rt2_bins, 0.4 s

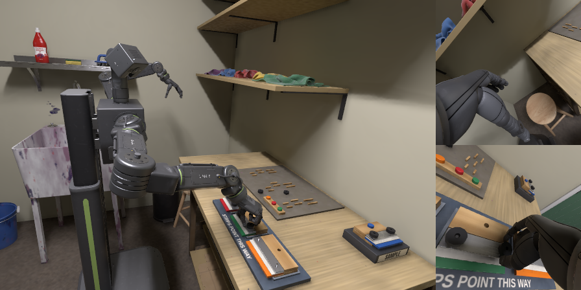R 425 -499 58, 1 0 -100, 89 -46 1, 15, tips 7 20 104, 18 59 105, 5 38 58, -8 35 52, -18 34 47. L 378 448 373, 0 0 -100, -100 0 0, 81, tips 13 10 103, 18 -89 104, 3 -90 105, -11 -90 102, -24 -88 86. Base. Camera 27 -1065 559, 39 87 -31, 92 -39 6

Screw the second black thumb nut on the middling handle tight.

0 128 128 128 128 128 128 254 132 140 127 126 116 126 128 128 128 128 128 128 128 128 128 128 128 128 128 128 128 0 128 128 128 128 128 128 128 128 128 128 128 128 128 128 128 128 128 128
